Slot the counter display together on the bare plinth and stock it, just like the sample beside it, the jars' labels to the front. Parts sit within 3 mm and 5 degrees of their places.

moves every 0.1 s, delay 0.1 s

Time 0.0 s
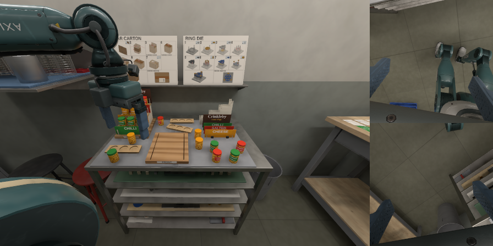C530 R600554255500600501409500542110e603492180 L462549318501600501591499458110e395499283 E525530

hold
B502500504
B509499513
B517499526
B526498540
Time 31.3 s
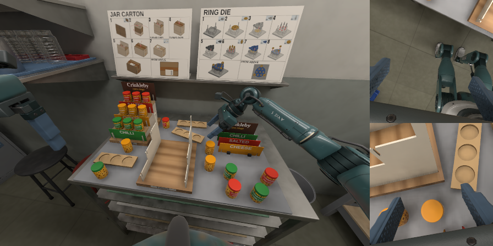C536 R529592359444583508513500599076e601567294 L424546291500600501600500504110e381497229 E498536

R554512518497500476462
R553511519497500476500
R550510518498500478500
R545508516498500482500
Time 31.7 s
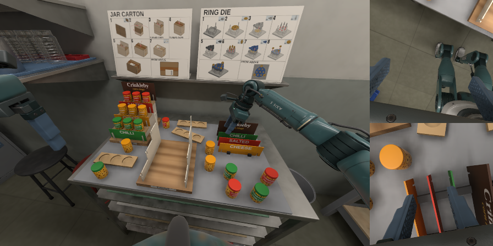C536 R553597367478597503513500599040e598558299 L424546291500600501600500504110e381497229 E498536

R535506513498500486500
R524504509499499490500
R512503505
hold
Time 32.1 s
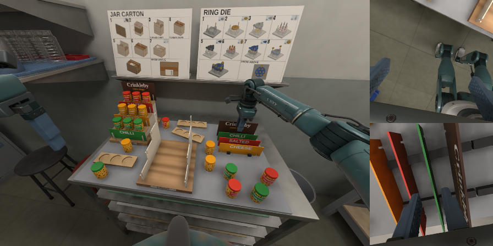C536 R569600373499600500513500599029e594554302 L424546291500600501600500504110e381497229 E498536

R500500500
R500500500
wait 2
R500512499
R500524498500501499500
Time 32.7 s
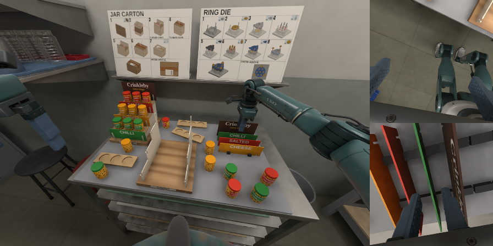C536 R570600374500600501512499599029e594554302 L424546291500600501600500504110e381497229 E498536

R500530498
R499529500
R500524500
R500517500
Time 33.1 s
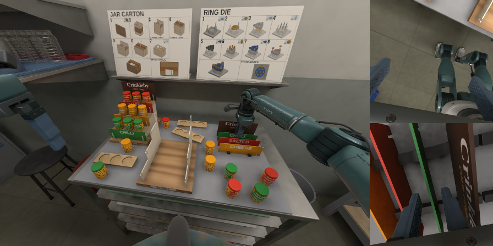C536 R570612373501600501513499599029e594559301 L424546291500600501600500504110e381497229 E498536

R500509500
hold
hold
hold
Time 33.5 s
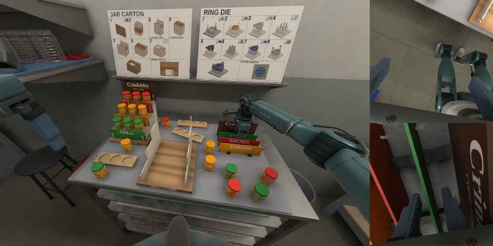C536 R570617373501600501513499599029e593561301 L424546291500600501600500504110e381497229 E498536

R500500500500500500472
hold
hold
hold
hold
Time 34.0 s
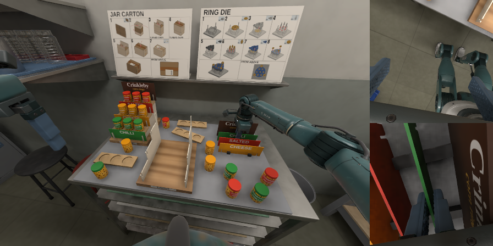C536 R570617373501600501513499599005e593561301 L424546291500600501600500504110e381497229 E498536

hold
hold
hold
R501494500
R501485500
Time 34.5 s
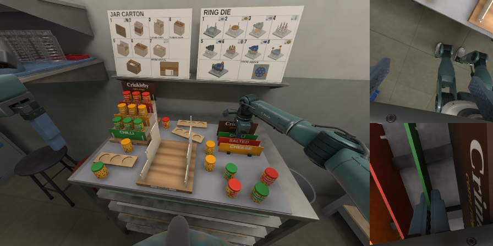C536 R570617373501600501513499599002e593561301 L424546291500600501600500504110e381497229 E498536

R497475497
R489467493
R480462487
R471461480
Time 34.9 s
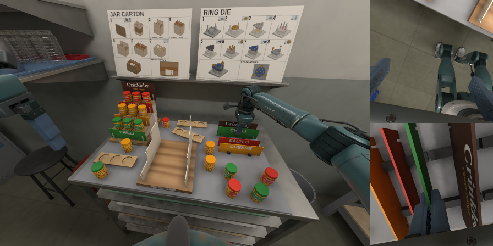C536 R567604371501600501513499599002e595557301 L424546291500600501600500504110e381497229 E498536

R465462475
R462464471499499500500e501486501
R460467469e501473502
R460469468e501467502
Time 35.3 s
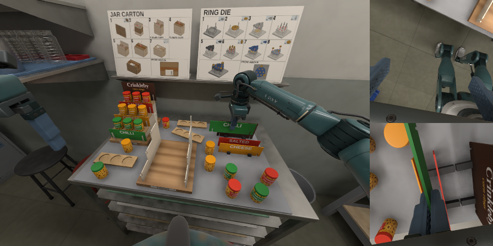C536 R551588359501600501512498599002e597552301 L424547291500600501600500504110e381497229 E498536

R459471467500500502500e497469502
R457474467e493477503
R455482468499499502500e487485506
R452494468e480485509
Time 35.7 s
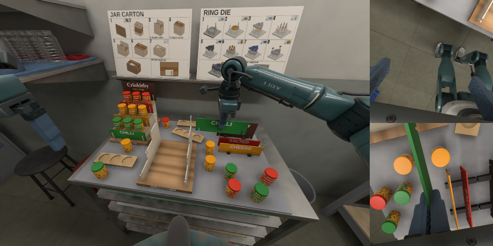C536 R533576344500600502512498599002e595539302 L424547291500600501600500504110e381497229 E498536

R451506469499500499500e474489511
R451514470e472501512
R452519472500501499500e469505512
R453522472e467507511
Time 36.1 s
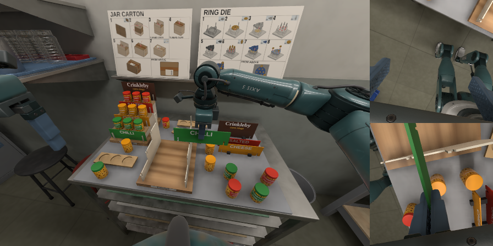C536 R512579330501600501512499599002e585535307 L424547291500600501600500504110e381497229 E498536

R453523472500501500500
R453524472
R456524475
R462524478
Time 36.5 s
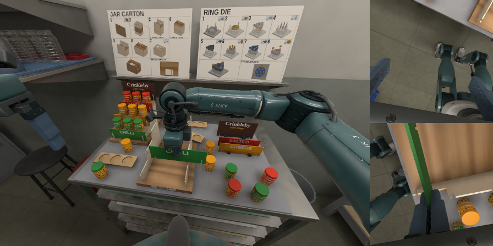C536 R491590318501600501513499599002e568539311 L424546291500600501600500504110e381497229 E498536

R471522483500501501500
R483521490
R492515496
R497507498
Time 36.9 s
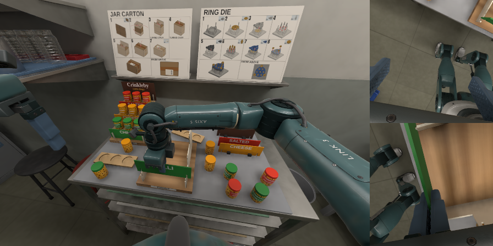C536 R480599311501600501514499599002e556544312 L424546291500600501600500504110e381497229 E498536

R500501500
hold
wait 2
R500501500
R501503500
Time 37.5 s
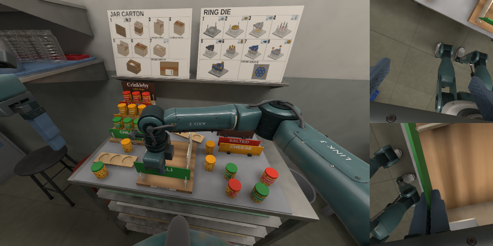C536 R480600311500600501514499599002e556545312 L424546291500600501600500504110e381497229 E498536

R501505500500499499500
R500506500
R500506500
R500505500
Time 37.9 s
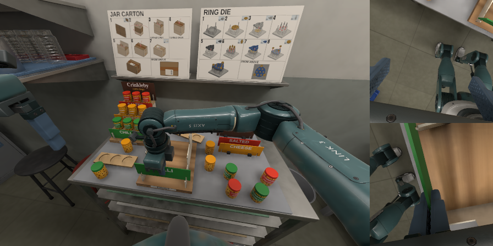C536 R480602311501600501513499599002e555546312 L424546291500600501600500504110e381497229 E498536

R500505500
R500506500
R500506500
R500505500
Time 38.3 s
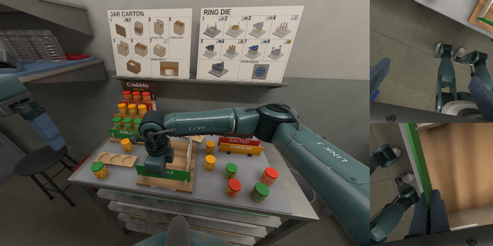C536 R480604311501600501513499599002e555547312 L424546291500600501600500504110e381497229 E498536

R500505500
R500506500
R500506500
R500505500
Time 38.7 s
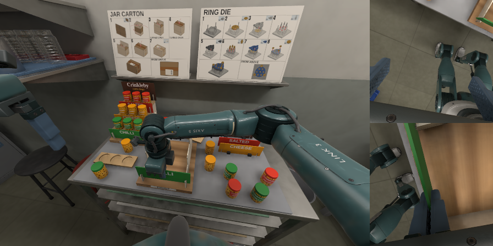C536 R480607311501600501513499599002e555548312 L424546291500600501600500504110e381497229 E498536

R500505500
R501506500
R501506500
R500505500
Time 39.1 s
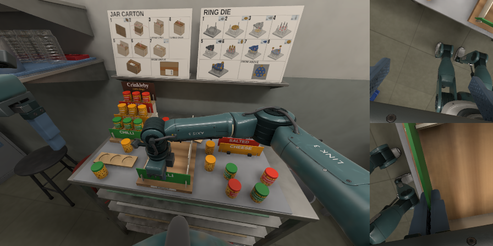C536 R480609311501600500513499599002e555549312 L424546291500600501600500504110e381497229 E498536

R500505500
R500504500
R500502500
hold
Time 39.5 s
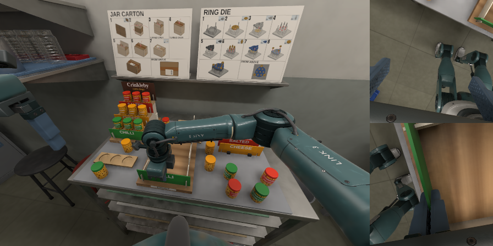C536 R480611311500600501513499599002e555551312 L424546291500600501600500504110e381497229 E498536

hold
R501501500499500499526
hold
hold
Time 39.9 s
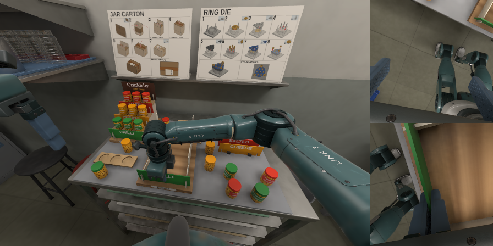C536 R480611311500600500513500599008e556551312 L424546291500600501600500504110e381497229 E498536

hold
hold
hold
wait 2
R500497500
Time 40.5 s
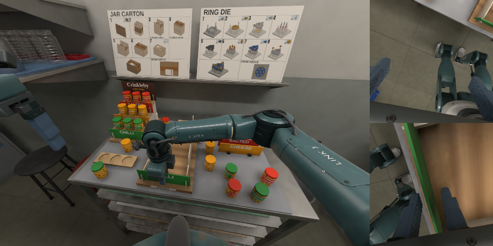C536 R480612311501600500513500599028e555551312 L424546291500600501600500504110e381497229 E498536

R499484500
R500472501501500501500
R504471502
R511476505
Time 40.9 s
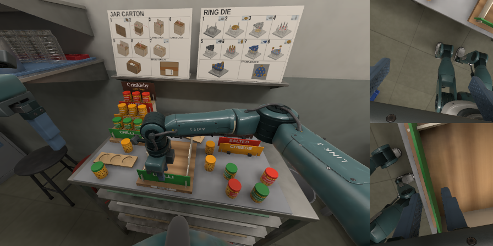C536 R481603311500600501513499599028e556547312 L424546291500600501600499504110e381497229 E498536

R525479511
R539482518
R548485522
R553490524
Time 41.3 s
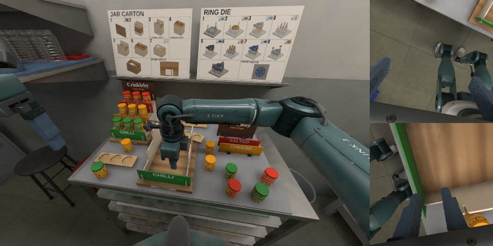C536 R493595317500600501513499599028e566542311 L424546291501600501600499504110e381497229 E498536

R554496525
R555502525
R555506525
R554507525
